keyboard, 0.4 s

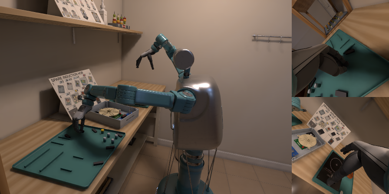R 6 200 1270, 0 100 0, -96 0 27, 96, tips 15 -12 123, 21 106 124, 4 106 125. L -333 494 839, -1 100 -2, 28 2 96, 9, tips 16 -32 124, 24 -57 125, 7 -56 126. Base. Camera 529, 2 32 95, 100 -6 0

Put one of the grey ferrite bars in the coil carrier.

L> d39 r45 w71 e14 x9
